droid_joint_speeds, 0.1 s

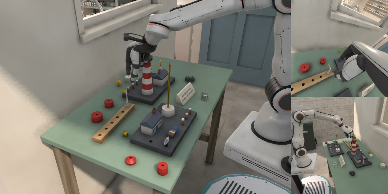R joints -30 7 104 -55 53 75, 635 238 192, 15 17 -97, 86 -51 4, 24, tips 21 35 177, 22 98 178, 9 62 105, -14 57 94, -30 55 84. Torso joints 410. Base. Camera -68 939 666, 57 -64 -51, -76 -65 -2

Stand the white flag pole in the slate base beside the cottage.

[-0.11, 0.39, 0.09, -0.45, -0.15, 0.94, 0.83, 0.000, 0.000, 0.000, 0.000, 0.000, 0.000, 0.000, 0.000, 0.000, 0.000, 0.000, 0.000, 0.000, 0.000, 0.000, 0.000, 0.000, 0.000, 0.00]
